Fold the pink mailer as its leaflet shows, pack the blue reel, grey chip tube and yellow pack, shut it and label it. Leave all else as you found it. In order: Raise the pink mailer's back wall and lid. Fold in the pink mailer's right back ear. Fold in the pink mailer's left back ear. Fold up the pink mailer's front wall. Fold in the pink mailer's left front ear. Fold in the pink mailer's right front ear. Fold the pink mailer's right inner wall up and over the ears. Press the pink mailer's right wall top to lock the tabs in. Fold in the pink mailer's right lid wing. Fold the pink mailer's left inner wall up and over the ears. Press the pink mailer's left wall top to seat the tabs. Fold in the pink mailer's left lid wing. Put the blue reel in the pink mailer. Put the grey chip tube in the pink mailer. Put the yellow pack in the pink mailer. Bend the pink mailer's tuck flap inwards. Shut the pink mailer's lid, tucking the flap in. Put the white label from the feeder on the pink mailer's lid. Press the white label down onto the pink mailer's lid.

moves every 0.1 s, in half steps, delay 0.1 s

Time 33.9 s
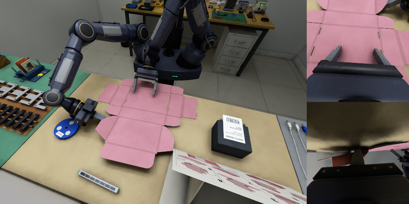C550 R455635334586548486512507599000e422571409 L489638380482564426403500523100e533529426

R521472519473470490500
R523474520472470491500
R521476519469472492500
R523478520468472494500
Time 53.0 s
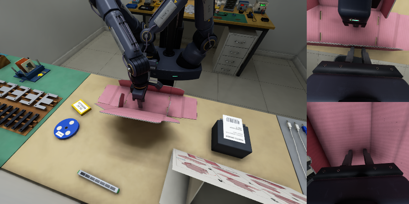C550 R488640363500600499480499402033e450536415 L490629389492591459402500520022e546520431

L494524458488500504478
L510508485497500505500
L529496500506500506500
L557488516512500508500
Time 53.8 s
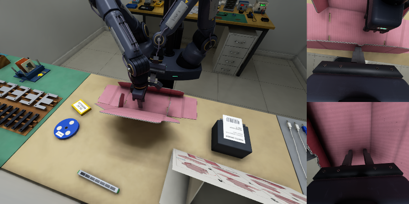C550 R488640363500600499480499402033e450536415 L503630387484591462402492520000e557517431

L599520517512502500500
L594524509513502502500
L589522503516500501500
L582514506523502498500
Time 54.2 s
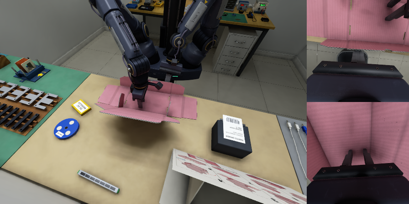C550 R488640363500600499480499402033e450536415 L523633391483594470403489521000e572514430

L572502511530504494500
L558494514533504493500
L545492512529504492500
L526494508518502495500
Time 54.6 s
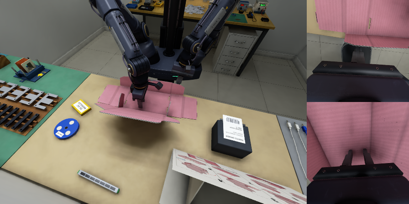C550 R488640363500600499480499402033e450536415 L538635393485598488403488520000e588516425

hold
hold
L500500500
hold
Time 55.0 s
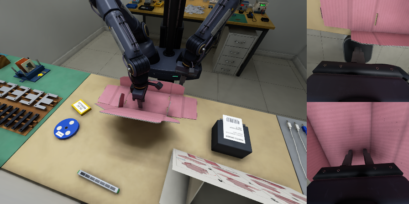C550 R488640363500600499480499402033e450536415 L541634394487599496403488520000e591517425

hold
L500502500
hold
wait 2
L497498486502500501500
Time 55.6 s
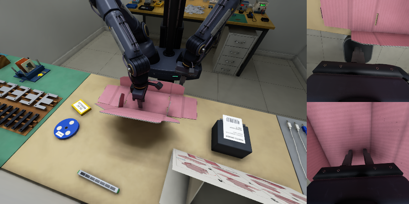C550 R488640363500600499480499402033e450536415 L541634394487599496403488520000e591517425

L494496470
L488492452502500501500
L482490440503500502500
L473486439504500505500
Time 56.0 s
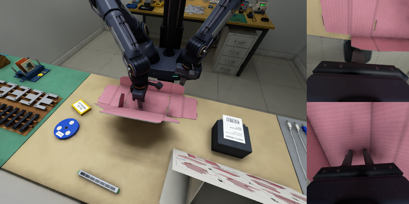C550 R488640363500600499480499402033e450536415 L540633389487599497403488520000e591518422

L462484442503500507500
L446486451502500508500
L436490458502500508500
L430498483503500509500
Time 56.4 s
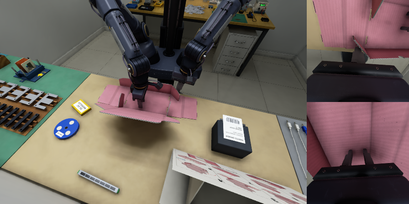C550 R488640363500600499480499402033e450536415 L533631377483599500403483520000e588521414

L429504506504502512500
L438512526503502509500
L454516537501500506500
L471516541
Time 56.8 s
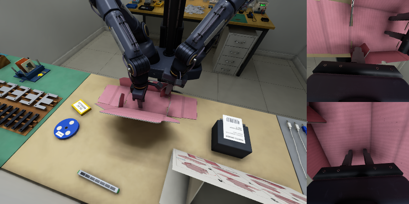C550 R488640363500600499480499402033e450536415 L519631377477597503405477520000e582524409

L485510538
L497492522
R500528507 L506468509
R500512507 L516436498
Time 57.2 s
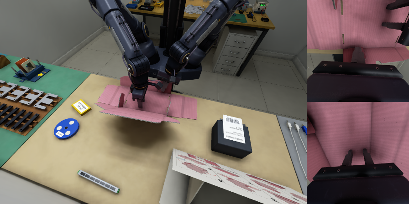C550 R488640363500600499480499402033e450536415 L515633384476597502405476520000e579523410

R499492509502502501467 L515418491500504500535
R495456511500506500500 L496428469498516499500
R490418512498510499500 L471450450498528496500
R479404522499522497500 L460476445496532495500
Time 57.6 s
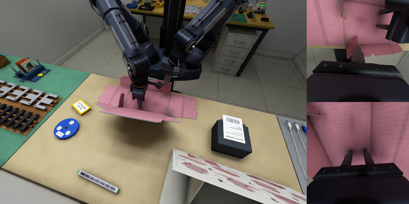C550 R488637364500600500478500402029e450534417 L517619381476597503406476524000e585520416

R469410532501532496500 L461496453495534497500
R462428547501538496500 L472508470495534497500
R457442558502540497500 L481512481495536497500
R456468571502538497500 L488512490495536497500
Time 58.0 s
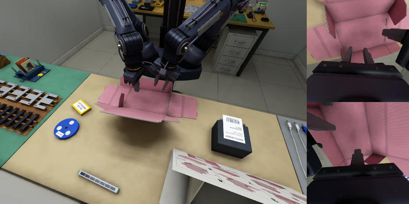C550 R482619370502600499460500409000e447525432 L509617371480598506414480546035e579525408

R454484582499538497500 L492512495495538497500
R452496588499538497500 L493514496493538496500
R452498588502540497500 L492514497493538496500
R459498578502538497500 L492514497495538497500
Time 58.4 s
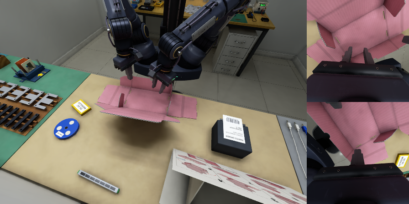C550 R472614386504600498436502423000e446519452 L507619369484599507429484568035e576528403

R465500568502536497500 L492514497495538497500
R476504551502536497500 L495516497495538497500
R484506540501538496500 L492514497493538496500
R491508528499538497500 L493514496493538496500
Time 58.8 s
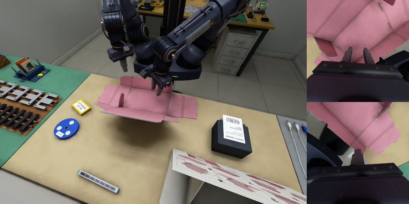C550 R465615400507600498418505442000e448516467 L505622368489599507449488585035e573531400

R495510526501538498500 L492514497495538497500
R499512521502538497500 L493514496495538497500
R499514516501540496500 L493514496495538497500
R500514514501538496500 L494512498493538496500
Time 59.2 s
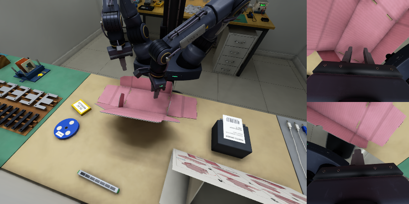C550 R463617405508600497406507467000e450516472 L503625367493600506474493596035e570534397

R503512514501538496500 L492514497493538496500
R503512514499538497500 L492514497495538497500
R501514513499538497500 L493518496495538497500
R501518513499538497500 L496530495495534497500
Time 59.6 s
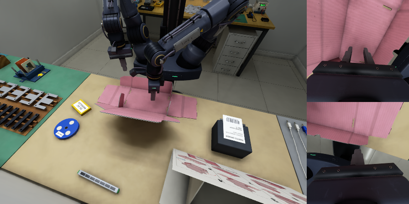C550 R463620407510599494401510494000e450516474 L502628366498600503501497600035e567536395

R501524513502536497500 L495542497497528498500
R501540510501526498500 L497550501498516499500
R501554506501514498500 L500550500
R502556504500506500500 L502546501
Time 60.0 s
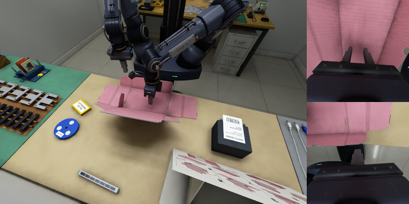C550 R463625409510599492402512518000e450516473 L500636365500600501520499598035e564540391

R501546503 L502534501
R502526501 L502528504500500500500
R500510500
hold
